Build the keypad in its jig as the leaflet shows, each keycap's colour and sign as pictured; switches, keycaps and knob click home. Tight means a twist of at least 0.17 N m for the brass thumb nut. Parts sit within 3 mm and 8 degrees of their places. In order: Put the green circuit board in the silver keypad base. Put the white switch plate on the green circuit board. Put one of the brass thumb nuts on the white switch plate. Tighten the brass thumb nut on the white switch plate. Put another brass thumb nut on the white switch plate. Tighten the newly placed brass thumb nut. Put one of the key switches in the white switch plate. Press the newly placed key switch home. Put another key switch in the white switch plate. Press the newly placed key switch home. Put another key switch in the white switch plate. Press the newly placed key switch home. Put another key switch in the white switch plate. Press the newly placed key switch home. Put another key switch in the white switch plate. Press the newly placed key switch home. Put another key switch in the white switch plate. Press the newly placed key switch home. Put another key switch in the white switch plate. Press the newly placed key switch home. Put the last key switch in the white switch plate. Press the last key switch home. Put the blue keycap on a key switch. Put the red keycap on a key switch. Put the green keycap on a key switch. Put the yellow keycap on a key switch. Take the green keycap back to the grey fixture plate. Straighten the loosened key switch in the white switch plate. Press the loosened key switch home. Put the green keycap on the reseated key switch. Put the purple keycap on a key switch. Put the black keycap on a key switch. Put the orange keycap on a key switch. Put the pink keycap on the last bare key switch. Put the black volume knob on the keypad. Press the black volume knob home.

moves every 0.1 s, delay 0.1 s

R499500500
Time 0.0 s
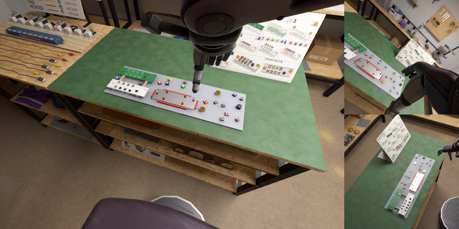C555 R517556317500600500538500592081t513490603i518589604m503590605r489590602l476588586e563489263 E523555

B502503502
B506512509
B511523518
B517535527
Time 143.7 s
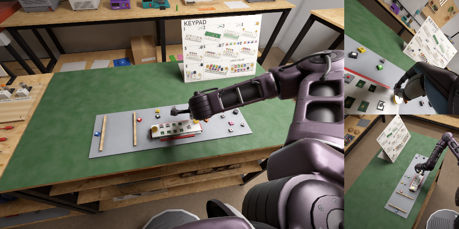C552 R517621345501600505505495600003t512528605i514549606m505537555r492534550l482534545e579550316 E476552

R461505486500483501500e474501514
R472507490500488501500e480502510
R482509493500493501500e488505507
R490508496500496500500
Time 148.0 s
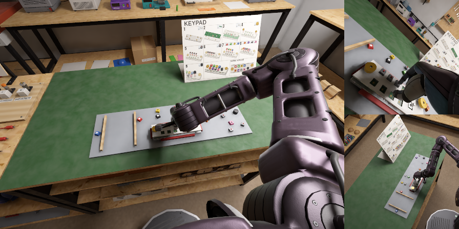C552 R502625337498600502486497599008t513524605i513553604m505537562r492534555l483532550e567553323 E476552

R500503498i499508502e497496502
R500495498t500498500i499509502
R503492500498499499500
R507492503499498499500
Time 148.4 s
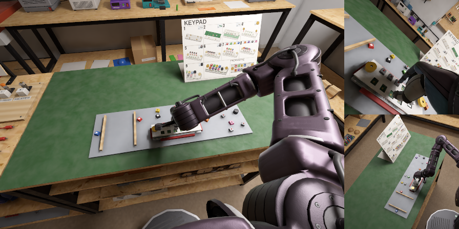C552 R503623336499600500486500599014t512522605i512559606m505537562r492534555l483532550e567551323 E476552

R518495505500495500500i500498500
R529497509501493500500i501496499
R543500514501490501500e556506462
R554502517501487500500e561511449
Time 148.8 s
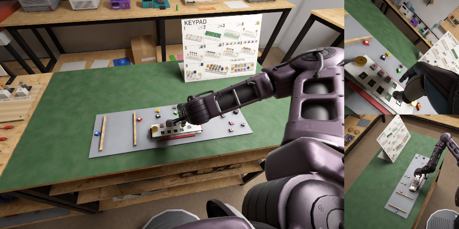C552 R511621339500600500479499598014t513521605i513558606m505537562r492534555l483532550e576549318 E476552

R563503521502485500500i500499500e559511440
R566503522502484501500
R564505522502484501500
R559506520502485501500
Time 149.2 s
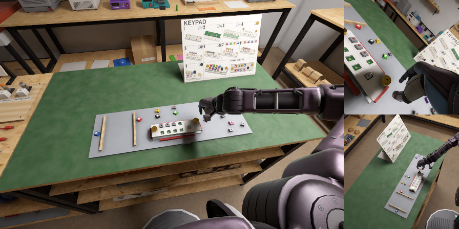C552 R535623348498600502460498592013t513521605i513557605m505537562r492534555l483532550e598553297 E476552

R549505517502488500500
R539506514502490500500
R526508509501493500500
R515509505501496500500
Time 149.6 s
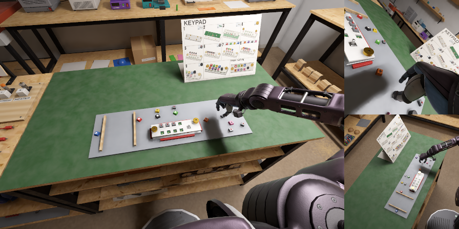C552 R554625354497600504446495584013t513521605i513557605m505537562r492534555l483532550e604555285 E476552

R505506502
hold
hold
hold
hold
